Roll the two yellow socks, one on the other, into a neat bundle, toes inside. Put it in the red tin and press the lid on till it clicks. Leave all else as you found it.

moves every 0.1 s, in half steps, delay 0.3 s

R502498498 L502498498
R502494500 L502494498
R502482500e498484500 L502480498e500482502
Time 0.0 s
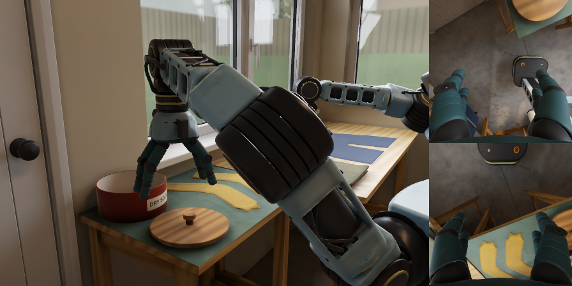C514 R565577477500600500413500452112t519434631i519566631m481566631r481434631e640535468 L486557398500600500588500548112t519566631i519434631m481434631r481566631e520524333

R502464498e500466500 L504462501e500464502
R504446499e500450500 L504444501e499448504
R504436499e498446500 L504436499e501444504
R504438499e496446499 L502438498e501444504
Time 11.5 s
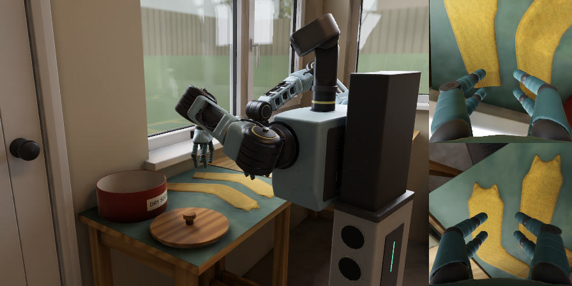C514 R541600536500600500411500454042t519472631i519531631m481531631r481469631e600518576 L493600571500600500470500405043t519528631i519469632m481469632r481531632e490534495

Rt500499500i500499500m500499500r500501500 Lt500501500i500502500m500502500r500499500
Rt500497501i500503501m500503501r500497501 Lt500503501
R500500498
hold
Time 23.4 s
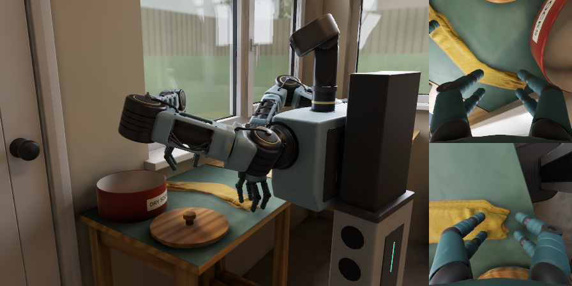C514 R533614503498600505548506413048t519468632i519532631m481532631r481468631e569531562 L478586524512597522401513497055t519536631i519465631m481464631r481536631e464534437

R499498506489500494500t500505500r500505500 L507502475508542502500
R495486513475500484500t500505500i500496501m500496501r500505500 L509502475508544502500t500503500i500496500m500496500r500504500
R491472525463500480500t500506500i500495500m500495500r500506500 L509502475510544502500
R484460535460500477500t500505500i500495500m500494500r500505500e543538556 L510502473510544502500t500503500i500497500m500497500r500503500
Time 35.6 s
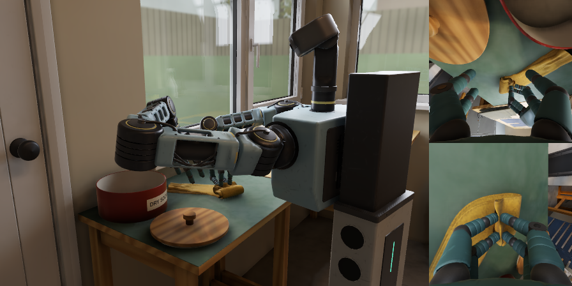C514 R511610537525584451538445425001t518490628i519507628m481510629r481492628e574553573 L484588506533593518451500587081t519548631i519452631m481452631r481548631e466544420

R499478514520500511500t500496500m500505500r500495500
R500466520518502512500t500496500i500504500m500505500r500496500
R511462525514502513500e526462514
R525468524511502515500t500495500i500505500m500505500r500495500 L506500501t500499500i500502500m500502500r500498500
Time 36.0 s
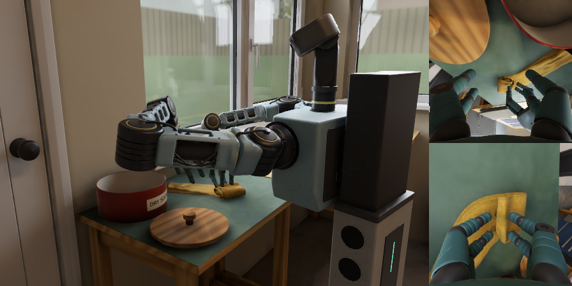C514 R511609538519591462541458419029t518477631i519522631m481522631r481478631e575549574 L484588506533593518451500587081t519548631i519452631m481452631r481548631e466544420

R540474523507502514500 L519504508499500506500t500495501i500508501m500508501r500492501
R548478523505502515500t500495500i500505500m500505500r500495500 L533508517499502512500t500495500i500505500m500504500r500496500
R551478521505502515500t500497500r500496500 L544510524499502514500t500491500i500513500m500513500r500487500
R551480519503504515500t500496500i500505500m500505500r500495500 L548512525499502516500t500497500i500503500m500503500r500497500e494476538
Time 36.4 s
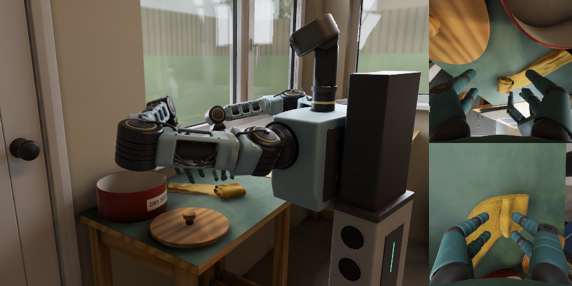C514 R512604541512595471543469415037t518473631i519526631m481527631r481474631e580543576 L484588506533593518451500587080t519548631i519452631m481452631r481548631e466544420

R551480519505504515500t500497500 L550514523499500516500t500495500i500508500m500509500r500491500
R549480519503504515500t500495500i500506500m500505500r500495500 L548514523501500516500t500499500i500501500m500501500r500499500
R551480521505502515500i500504500r500496500 L548514525501500515500t500496499i500506499m500506499r500494499
R551480521503502515500t500495500i500505500m500505500r500494500e576492517 L548512525501502515500t500496500i500501500m500501500r500499500
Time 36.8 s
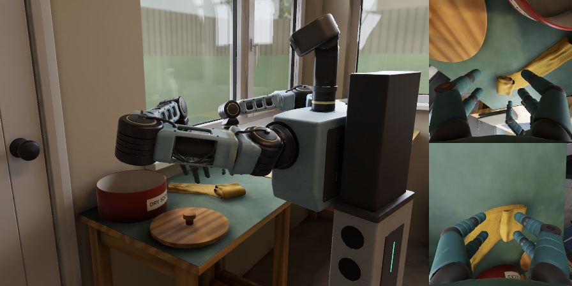C514 R520600545502597474544476413046t518469631i519531631m481531631r481469631e592540582 L490590509526595517452497588063t519541631i519461631m481462631r481538631e464542424

R551482521505502515500r500496500e575492512 L548512525499502514500t500495500i500508499m500508499r500492499
R549482519503502515500t500495500i500505500m500505500r500495500e574492508 L550514525499502516500t500496500i500502500m500501500r500499500
R549480519503502515500i500504500m500504500r500496500e576500506 L548514525499500516500t500494500i500510499m500510499r500490499
R549480519503502515500t500495500i500506500m500506500r500495500 L548514525501500516500t500496500i500502500m500501500r500499500
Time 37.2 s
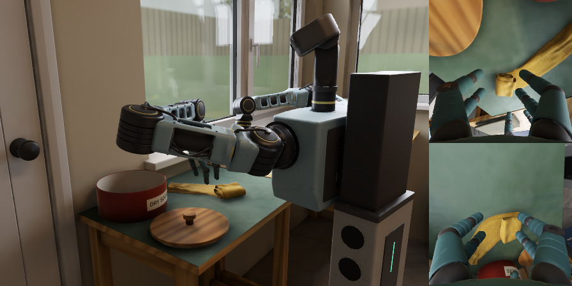C514 R528597549492597477544482412056t518463631i519536631m481536631r481464631e605539586 L497593514517597517452493588056t519537631i519465631m481466631r481534631e464538432

R551480521505504515500i500504500m500504500r500496500 L548514525501500516500t500494499i500510498m500510498r500490498
R551482519505504515500t500495500i500505500m500505500r500495500 L548514525501502515500t500497500i500501500m500501500r500499500
R549482519505504515500t500497500i500504500m500504500r500496500 L548514525499502514500t500494499i500508499m500508499r500492499
R549482519503502515500t500495500i500505500m500505500r500495500 L546512522499500514500t500497500i500500501m500500501r500500501e525472573
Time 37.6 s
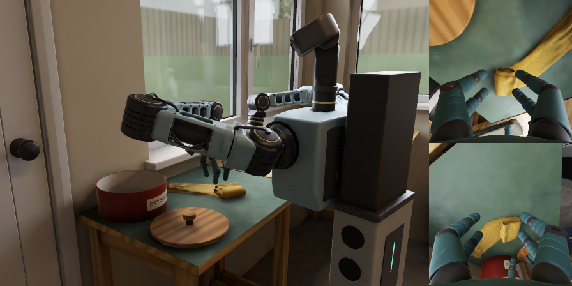C514 R535594552484596479544488411065t518459631i519540631m481540631r481460631e619538587 L504595518509598516454490588045t519532631i519471631m481471631r481529631e464533443

R549482519505502515500t500497500i500504500m500504500r500496500 L546514522499500516500t500493499i500510498m500510498r500490498
R547482518503502513500 L544512522501500515500t500501501i500499501m500499501r500501501
R532488511502502509500 L532510515500502510500t500501501i500497501m500497501r500503501
hold
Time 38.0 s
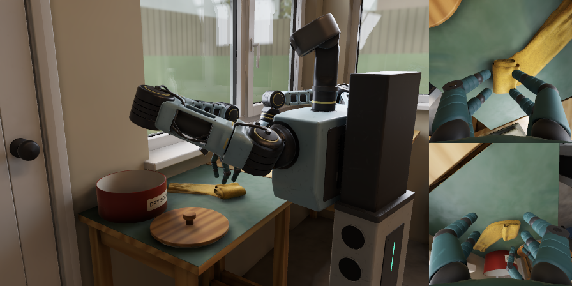C514 R544591556473595482543495410076t518454631i519546631m481546631r481454631e633540586 L513598523499599515456486588032t519525630i519477630m481477630r481523630e467529455

R502498498
hold
R500498498
hold
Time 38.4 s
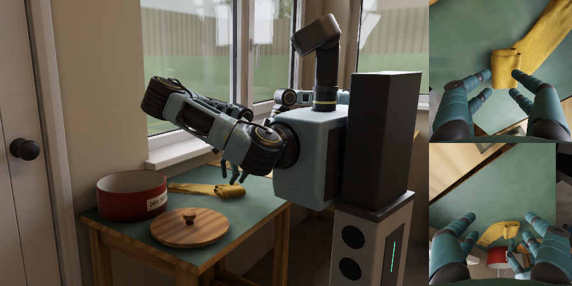C514 R551588559466593484542500409080t518452631i519548631m481548631r481452631e643543583 L519600526492599515457483589033t519525631i519476631m481476631r481524631e471526465

hold
hold
L498498498
hold
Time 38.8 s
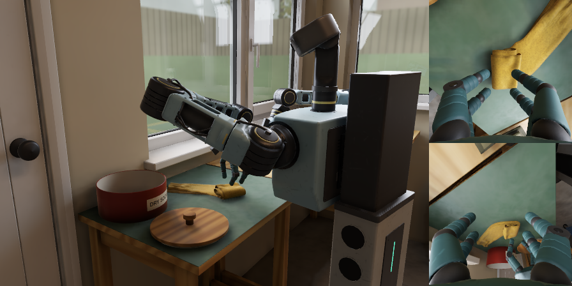C514 R550588559467593484542499409080t518452631i519548631m481548631r481452631e643543583 L519600526492599515457483589034t519525631i519475631m481475631r481525631e471526465

hold
hold
L505524497502498500500
L509546496504498501500
L511562496503498503500
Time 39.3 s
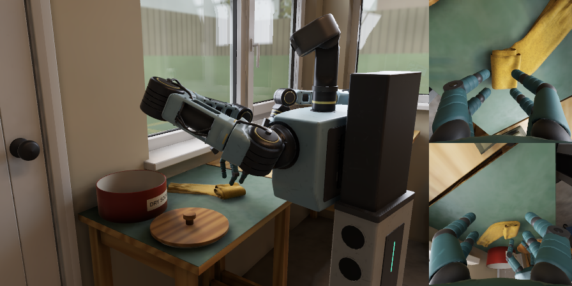C514 R550588559467593484542499409080t518452631i519548631m481548631r481452631e643543583 L519600526492599515457483589034t519525631i519475631m481475631r481525631e471526464

L511560498504498501500
L507550497e504514521
L505538497502500500500t500499500
L500522498503500503500t500490497i500514496m500514496r500486496
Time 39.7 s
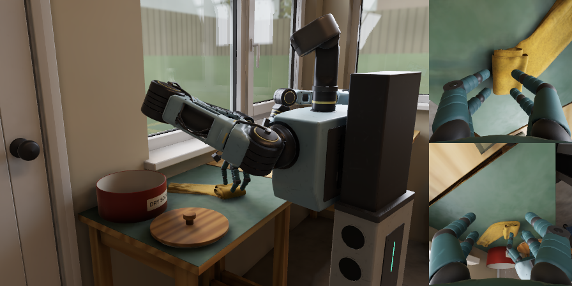C514 R550588559467593484542499409080t518452631i519548631m481548631r481452631e643543583 L520607526491598516456481588034t519525631i519475631m481475631r481525631e471528467

L500510500505500503500t500481493i500528489m500528489r500472489
L497504503507500504500t500474488i500538480m500538480r500462480
L497502503507500504500t500479491i500530483m500530483r500470483
L497500503507500504500i500523487m500525486r500474486
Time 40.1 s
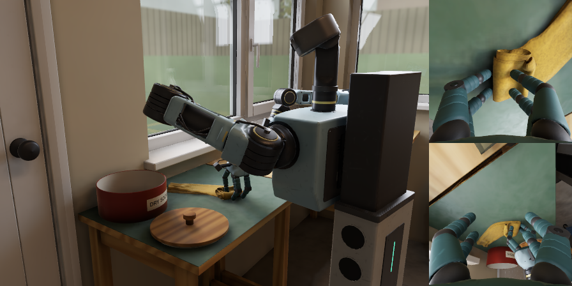C514 R551588559467593484542499409080t518452631i519548631m481548631r481452631e643543583 L521614526491598518456480588023t519520630i519481630m481481629r481519630e472530470

L497500503r500474485
L497500505502500500500t500482492i500524486m500526485r500473484
L494500507497500497500i500525485r500472483
L494498509485500493500t500481491m500527484
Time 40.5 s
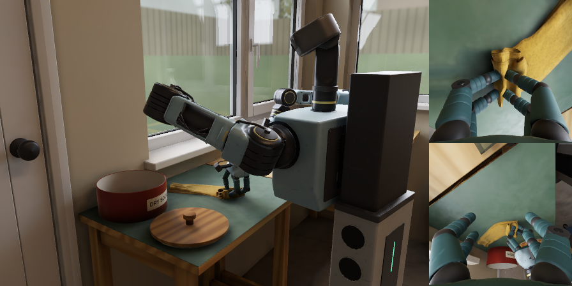C514 R551588559467593484542499409080t518452631i519548631m481548631r481452631e643543583 L520614527489597522457475587004t519512627i519492626m481491627r481510627e472530470

L494496509474500486500i500526484m500527483
L494494511467500483500r500471482
L494494511467500483500t500481491
L496496507476500487500i500527483m500528482
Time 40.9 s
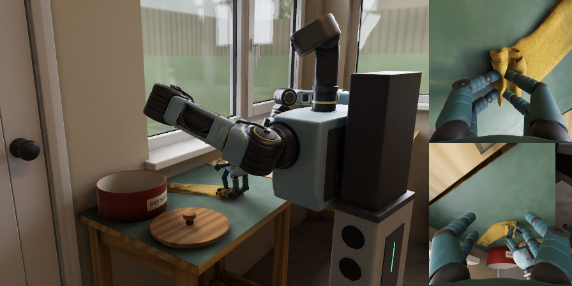C514 R551588559467593484542499409080t518452631i519548631m481548631r481452631e643543583 L519613528491598518456480588004t519512628i519492627m481491628r481510628e472531470

hold
Lt499481490
Li500528482
hold
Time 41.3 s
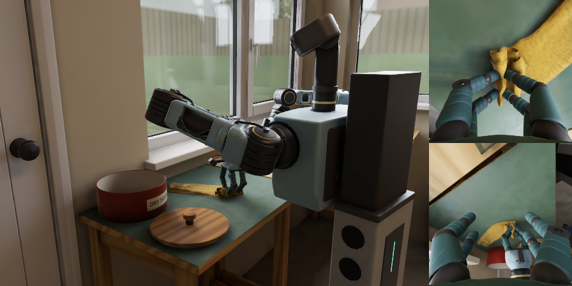C514 R550588559467593484542499409080t518452631i519548631m481548631r481452631e643543583 L519613529499600501455499589003t519511628i519491627m481491628r481510628e472534473

L498498498500500498500
L496486499501498486500
L492474500500496471500
L487464503500492461500
L481462504501486459500
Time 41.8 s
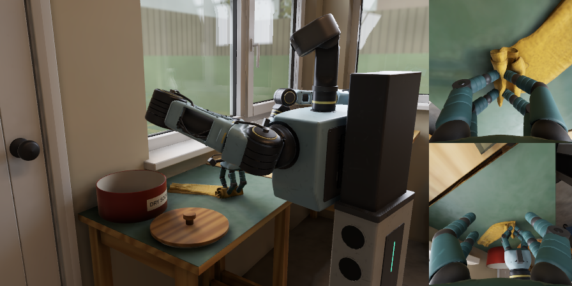C514 R551588559467593484542499409080t518452631i519548631m481548631r481452631e643543583 L519612529501600500455500589003t519511628i519491628m481491628r481510628e472534473

L478464507503480460500e476522450
L474468509502476464500t500481490
L471472510503472468500
L469476512500468471500
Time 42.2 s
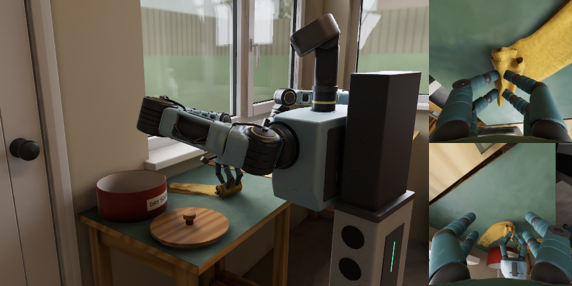C514 R550588559467593484542499409080t518452631i519548631m481548631r481452631e643543583 L517607530522598501451510587003t518511628i519491628m481491628r481509628e467538466

L469482512499464475500
L468486514498462479500
L468490514496460483500
L468492514493458486500
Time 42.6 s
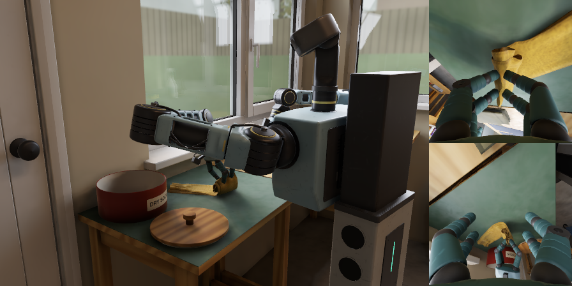C514 R550588559467593484542499409080t518452631i519548631m481548631r481452631e643543583 L512602533540592507440520577003t518511628i519491628m481491628r481509628e464541458

L468496514490458488500r500471481e498500489
L468500516486460489500e500496498
L468506516482462490500
L468510518477464491500
